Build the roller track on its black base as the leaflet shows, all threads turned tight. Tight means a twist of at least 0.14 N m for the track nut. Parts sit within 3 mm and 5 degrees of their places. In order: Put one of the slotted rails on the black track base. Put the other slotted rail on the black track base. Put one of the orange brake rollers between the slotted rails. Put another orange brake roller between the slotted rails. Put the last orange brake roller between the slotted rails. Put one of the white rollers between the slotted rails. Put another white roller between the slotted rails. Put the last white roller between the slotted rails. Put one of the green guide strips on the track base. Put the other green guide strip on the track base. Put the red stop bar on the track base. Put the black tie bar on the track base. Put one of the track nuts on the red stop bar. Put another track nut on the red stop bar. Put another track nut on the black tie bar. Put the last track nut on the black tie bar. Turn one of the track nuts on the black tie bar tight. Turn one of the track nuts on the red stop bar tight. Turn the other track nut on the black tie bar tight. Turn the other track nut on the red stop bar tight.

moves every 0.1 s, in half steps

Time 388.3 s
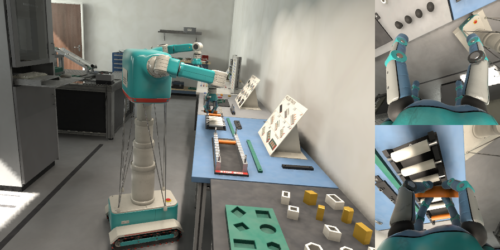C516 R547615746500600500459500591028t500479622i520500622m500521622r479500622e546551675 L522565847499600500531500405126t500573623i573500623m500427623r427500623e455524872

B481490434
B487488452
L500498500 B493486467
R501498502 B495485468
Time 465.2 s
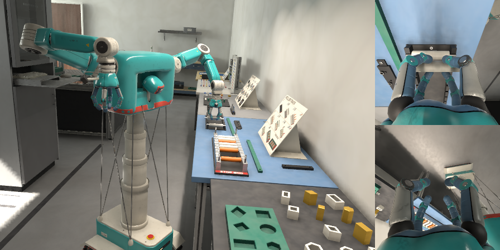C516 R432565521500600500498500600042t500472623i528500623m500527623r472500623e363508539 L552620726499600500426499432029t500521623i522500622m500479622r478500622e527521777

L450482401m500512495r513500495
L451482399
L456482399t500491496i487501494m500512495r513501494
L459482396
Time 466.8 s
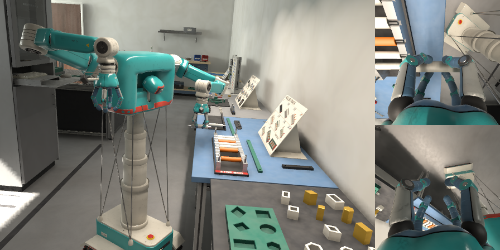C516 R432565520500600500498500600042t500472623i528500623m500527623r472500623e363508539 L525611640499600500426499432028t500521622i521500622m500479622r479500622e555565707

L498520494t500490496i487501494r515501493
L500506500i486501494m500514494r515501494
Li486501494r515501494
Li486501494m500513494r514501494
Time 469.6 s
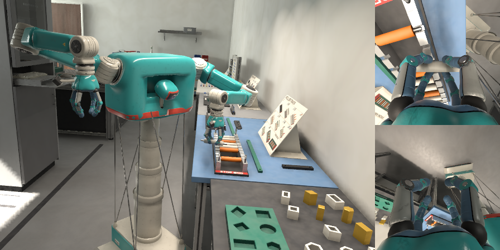C516 R423565497500600500522500598042t500472623i528500623m500527623r472500623e358509533 L541614591499600499413499451029t500521622i522500622m500479622r478500623e586567647

Li490502496r510502496 B500497561
R501498502 L500498503i490502496r510502496 B500499565
Li490502496r510502496 B500501561
Li490502496r510502496 B501503553
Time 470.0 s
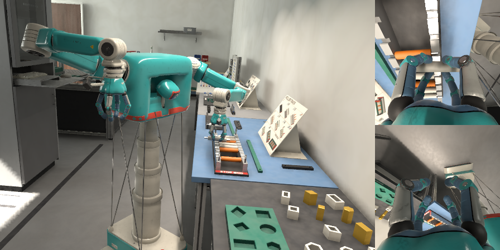C516 R447565492500600500504500600042t500472623i528500623m500527623r472500623e377509515 L546614605499600499423499436029t500521622i522500622m500479622r478500623e580567668

Li490502496r510502496 B501504539
Li490502496r510502496 B501506522
R496496501 L497496500i490502496r510502496
R494496502 L497496500i490502496r510502496
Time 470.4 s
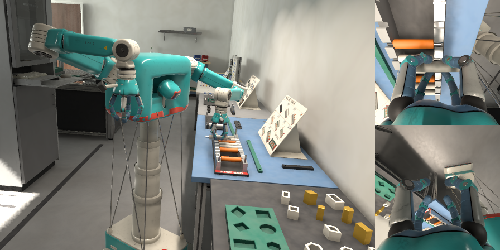C516 R455565490500600500498500600042t500472623i528500623m500527623r472500623e386509509 L548614609499600499426499432029t500521622i522500622m500479622r478500623e577567676

Li490502496r510502496
Li490502496r510502496
Li490502496r510502496
Li490502496r510503496
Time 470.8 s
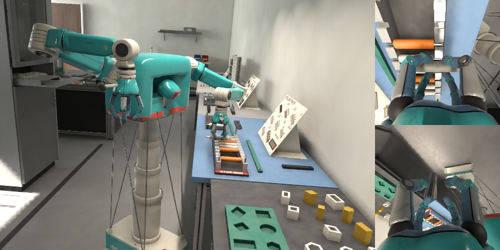C516 R456565490500600500498500600042t500472623i528500623m500527623r472500623e386508509 L548614609499600499427499432029t500521622i522500622m500479622r478500623e577567676

Li490503496r510503496
Li490503496r510503496
Li490503496r510503496
Li490503496r510503496 B500500500
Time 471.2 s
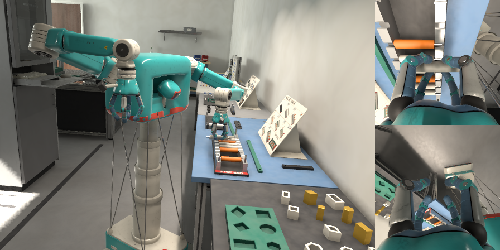C516 R456565490500600500498500600042t500472623i528500623m500527623r472500623e386508508 L548614609499600499427499432029t500521622i522500622m500479622r478500623e577567676

L505498494i490503496r510503496
L516502478i490503496m500508497r510503496
L526504461i490503496r510503496
L535506447i490503496r510503496
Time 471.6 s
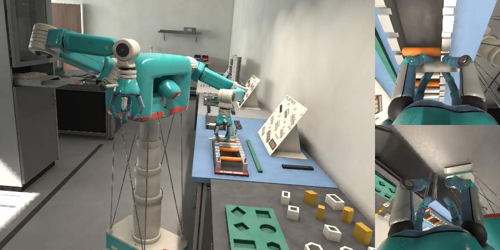C516 R456565490500600500498500600042t500472623i528500623m500527623r472500623e386509508 L552615603499600499427499432029t500521622i522500622m500479622r478500623e577567673

L544508441500500497500i490503496r510503496
L545510440i490503496r510503496
L533514456i490503496r510503496
L518518477i490503496r510503496
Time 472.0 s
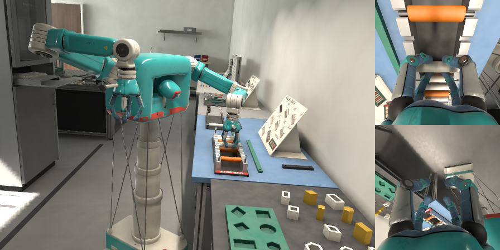C516 R456565490500600500498500600042t500472623i528500623m500527623r472500623e386508508 L560619592500600500427500432029t500521622i522500622m500479622r478500623e575565664

L507516492i490503496r510503496
Li490503496r510503496
Li490503496r510503496
Li490503496r510503496
Li490503496r510503496
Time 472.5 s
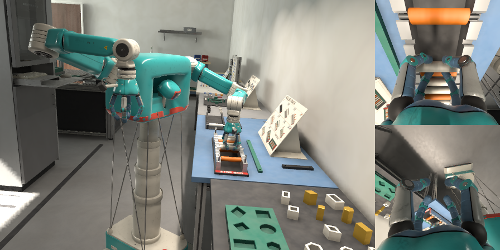C516 R456565490500600500498500600042t500472623i528500623m500527623r472500623e386508508 L561621591500600500427500432029t500521622i522500622m500479622r478500623e575566663

L497502500i490503496r510503496
L496512498501500502500i490503496r510503496
L496518498i490503496r510503496
L498518501i490503496r510503496
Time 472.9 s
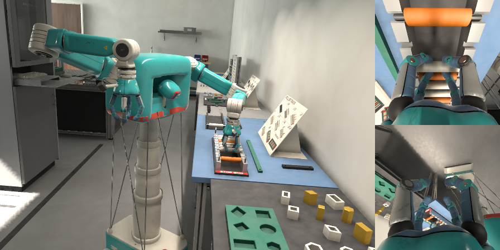C516 R456565490500600500498500600042t500472623i528500623m500527623r472500623e386508508 L560624591499600500427499432029t500521622i522500622m500479622r478500623e574568663

L498518501i490503496r510503496
L498516501i490503496r510503496
L498510501i490503496r510503496
L498504501i490503496r510503496
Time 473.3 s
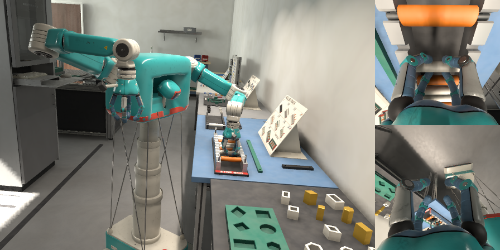C516 R456565490500600500498500600042t500472623i528500623m500527623r472500623e386509508 L560627591499600500427499432029t500521622i522500622m500479622r478500623e573569663

Li490503496r510503496
Li490503496r510503496
Li491503496r510503496
Lt500497499i495501498m500504499r505501498
L498496501t500501500i501500500m500499500r499500500
Lt500502500i502500500m500498500r498500500
Lt500503500i503500500m500497500r497500500
Lt500503500i503500500m500497500r497500500
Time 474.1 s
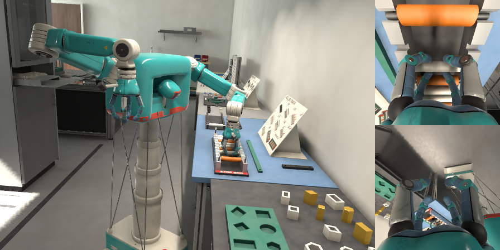C516 R456565490500600500498500600042t500472623i528500623m500527623r472500623e386509508 L560627591499600500427499432034t500524623i524500622m500476623r476500623e573569663

hold
Lm500498500
Lm500498500
hold
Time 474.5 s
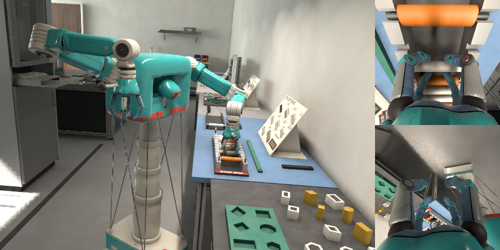C516 R456565490500600500498500600042t500472623i528500623m500527623r472500623e386508508 L560627591499600500427499432038t500526623i526500622m500474622r474500623e573569663

hold
L498494501
L498476501
L500454503t500501500r499500500
L502428516i501500500
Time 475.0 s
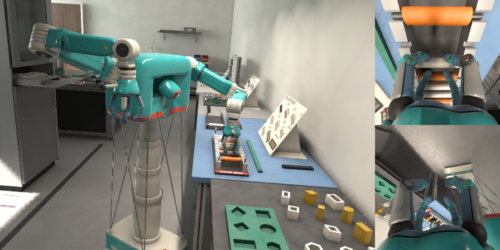C516 R456565490500600500498500600042t500472623i528500623m500527623r472500623e386509508 L560622591499600500427499432039t500526623i526500622m500473622r474500623e574567663

L505416534t500502500r499500500
L509428563m500499500r499500500e523474555
L512450588
L514474601i501500500
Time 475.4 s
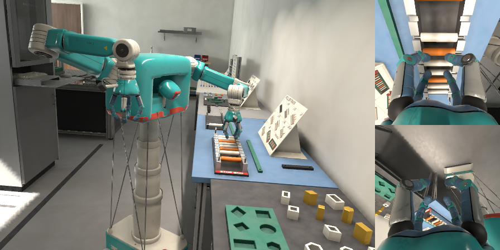C516 R456565490500600500498500600042t500472623i528500623m500527623r472500623e386509508 L562608604500600500426500432041t500528623i527500622m500473622r473500623e579561675

L515488605
L515496608
L516498610
L515498608
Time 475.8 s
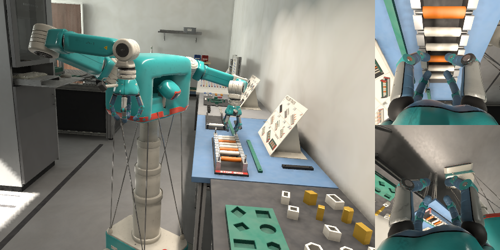C516 R456565490500600500498500600042t500472623i528500623m500527623r472500623e386509508 L566607627500600500426500432042t500528623i528500622m500472622r473500623e579557698

L515498608
L510498609
L506498610
L500498609
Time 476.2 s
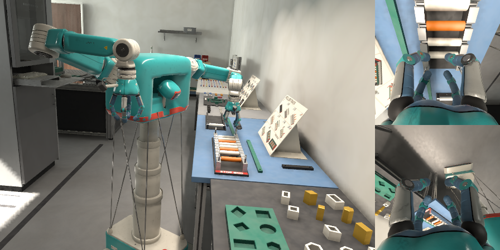C516 R456565490500600500498500600042t500472623i528500623m500527623r472500623e386509508 L568607650500600500426500432042t500528623i528500622m500472622r473500623e572549723

L495498608
L489498607
L486498609
L483498609
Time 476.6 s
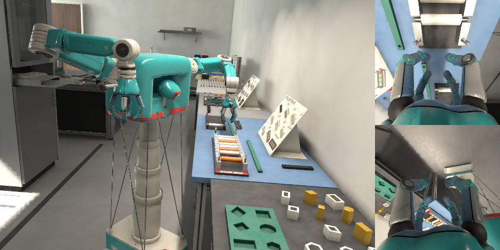C516 R456565490500600500498500600042t500472623i528500623m500527623r472500623e386509508 L567607674500600500426500432042t500528623i528500622m500472622r472500623e558531742

L482498607
L482498607
L481496610
L481496610
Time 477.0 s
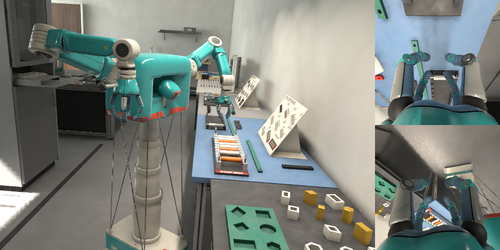C516 R456565490500600500498500600042t500472623i528500623m500527623r472500623e386509508 L562608697499600500426500433042t500528623i528500622m500472622r472500623e541504745

L480496609
L479500607
L481508603502500499500
L483532589
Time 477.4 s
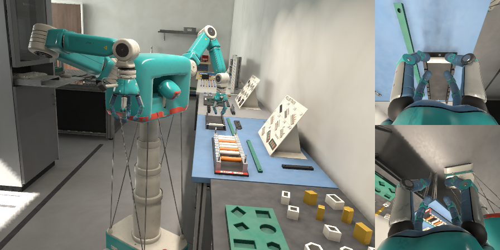C516 R456565490500600500498500600042t500472623i528500623m500527623r472500623e386509508 L558609719499600500426499432042t500528623i528500622m500472622r472500623e531491741

L485554568
L491558539
L498546514
L500524503
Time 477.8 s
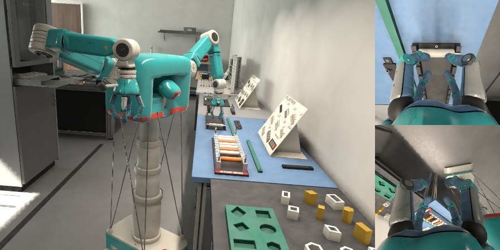C516 R456565490500600500498500600042t500472623i528500623m500527623r472500623e386509508 L556620729499600500426499432042t500528623i528500622m500472622r472500623e536498744

hold
hold
hold
hold
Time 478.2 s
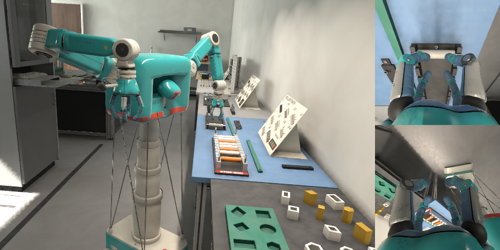C516 R456565490500600500498500600042t500472623i528500623m500527623r472500623e386509508 L556621729499600500426500432042t500528623i528500622m500472622r472500623e537499744

hold
L502498499
hold
hold
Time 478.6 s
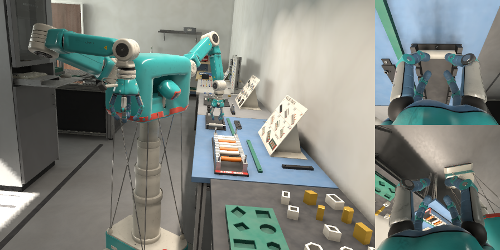C516 R456565490500600500498500600042t500472623i528500623m500527623r472500623e386509508 L556621729499600500426500432042t500528623i528500622m500472622r472500623e537499744

hold
L500510497
L502524496
L502534496
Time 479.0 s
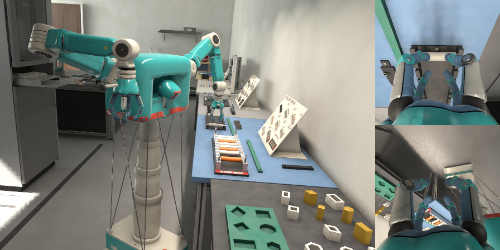C516 R456565490500600500498500600042t500472623i528500623m500527623r472500623e386509508 L557624728499600501426500432042t500528623i528500622m500472622r472500623e538502745

L500536497500502500500
L499532498
L500526500t500497500i497500500m500503500r504500500
L500516500t500496500
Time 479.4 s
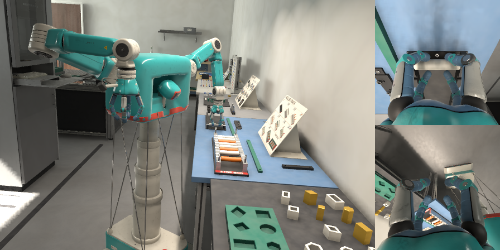C516 R456565490500600500498500600042t500472623i528500623m500527623r472500623e386509508 L557631728500600500426500433041t500527623i527500622m500473622r473500623e542509747

L498508501t500496500i496500500m500503500r505500500
Lt500496500i496500500m500504500
L500498500t500498500i498500500m500502500r503500499
Lt500490496i486500494m500515494r516500493
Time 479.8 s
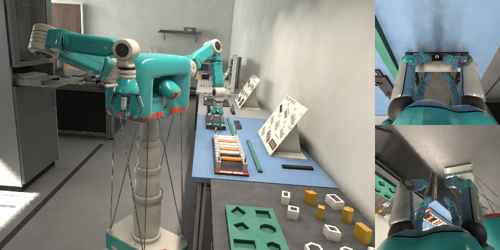C516 R456565490500600500498500600042t500472623i528500623m500527623r472500623e386509508 L557632728500600501426500433033t500523623i524500623m500476623r477500623e542510748

Lt500482490i475500486m500525486r527500485
L500498500t500482490i475500486m500524486
Lt500485492i479500489m500520489r522500488
L500494500t500486494i481500491m500519491r521500489
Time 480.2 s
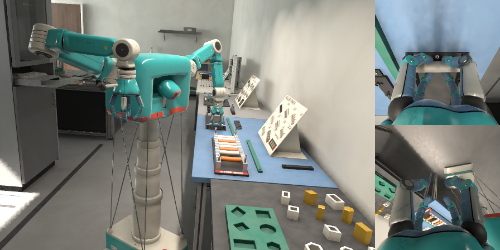C516 R456565490500600500498500600042t500472623i528500623m500527623r472500623e386509508 L557633728500600501426500433027t500521622i521500621m500480621r480500622e542511748

L500476500
L500454500
L500426497
L502408489t500487493i482500491m500517491r520500490
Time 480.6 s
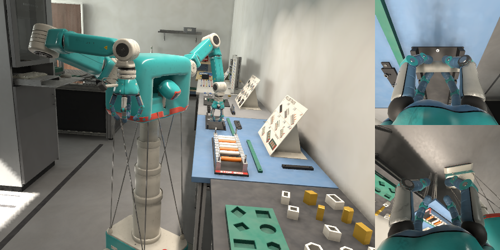C516 R456565490500600500498500600042t500472623i528500623m500527623r472500623e386509508 L557621727499600501426500433028t500521622i521500621m500479621r480500622e539502745

L509408469t500488494i483500492m500516492r519500491e455432476
L516420444i484500492m500515493r518500491
L521446420
L525472405498498501500i484501493
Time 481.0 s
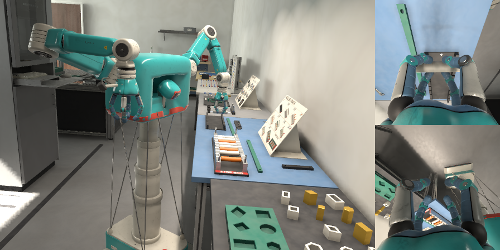C516 R455565490500600500498500600042t500472623i528500623m500527623r472500623e386509508 L561607714499600501426500433028t500521622i521500621m500479621r480500622e532492741

L527488398
L526496397
L525498395
L522498395
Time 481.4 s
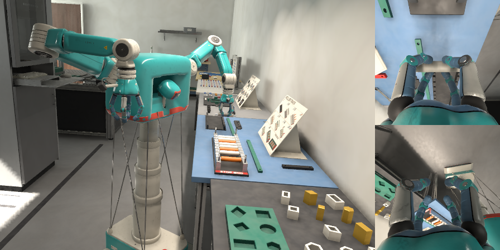C516 R456565490500600500498500600042t500472623i528500623m500527623r472500623e386509508 L566606691499600501426500433028t500521622i521500621m500479621r480500622e542506745

L522498395498502501500
L521498396i484501493r517501492
L517496394e579626455
L515496392e578606431
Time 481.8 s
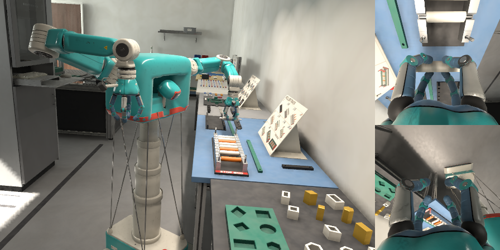C516 R456565490500600500498500600042t500472623i528500623m500527623r472500623e386509508 L571605669499600500426499433028t500521622i521500622m500479621r479500622e559533741

L511496393e572590415
L508496395
L502498394499502498500
L497498394
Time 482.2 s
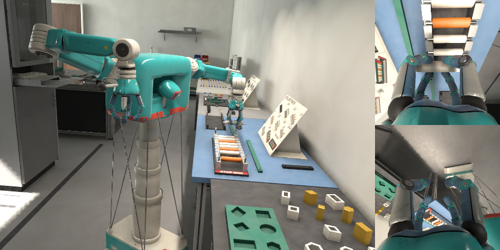C516 R456565490500600500498500600042t500472623i528500623m500527623r472500623e386509508 L572605646499600500425499434028t500521622i521500622m500479621r479500622e573551722

L489498394
L485496395
L482496397i484501493r517501492
L479496397500500500500i484501493m500514494r517501492
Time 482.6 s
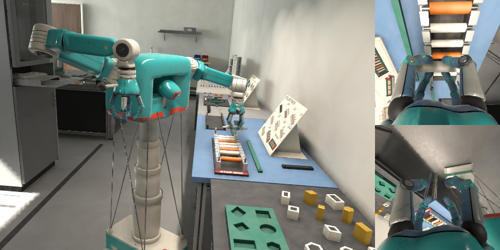C516 R456565490500600500498500600042t500472623i528500623m500527623r472500623e386509508 L569605623499600500425499434028t500521622i521500622m500479621r479500622e579559698

L476498396i484501493r517501492
L476498396i484501493r517501492
L477498398t500489494i485501493r517501492
L477498398i485502493r517502492
